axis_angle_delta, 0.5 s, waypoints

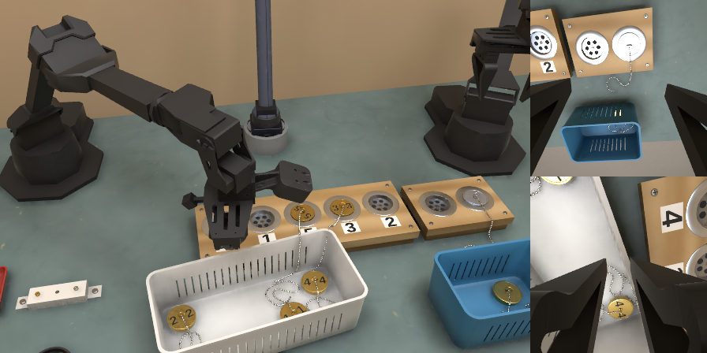R 416 -84 127, -8 2 -100, -100 4 9, 16. L 257 367 260, 3 -4 -100, 7 100 -4, 66. Camera 912 -71 667, -76 6 -64, 8 100 0

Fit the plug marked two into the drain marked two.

right position: 5.1 -7.1 -3.5; rotation: 0.13 0.21 0.97 23.3
left position: 0.0 0.0 0.0; rotation: -0.72 -0.58 -0.39 0.1
